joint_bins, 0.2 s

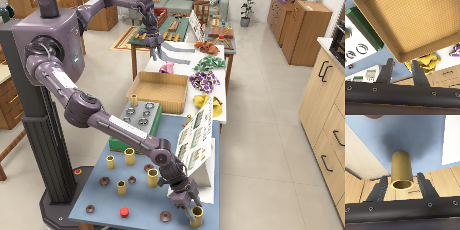R joints 72 49 -105 46 -33 -2 117, 654 -536 69, 46 -20 -86, 40 92 0, 59. L joints 123 70 -117 111 -74 12 90, 483 306 306, 20 -17 -97, 66 76 0, 36. Torso joints 799. Base. Camera 537 -1143 937, 2 81 -58, 100 -1 3

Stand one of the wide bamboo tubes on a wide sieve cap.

127 127 128 126 128 129 128 137 128 128 128 128 128 128 128 84 128 128 128 128
